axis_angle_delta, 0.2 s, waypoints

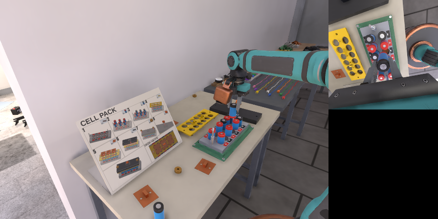R 466 -227 172, 0 -1 -100, -100 1 0, 31. Base. Camera 135 597 605, 62 -64 -46, -73 -68 -5

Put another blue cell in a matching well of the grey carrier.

position: -1.1 1.1 -1.7; rotation: 0.48 -0.44 -0.76 0.3; gripper: 0.0
base: 0.0 -0.1 -0.1
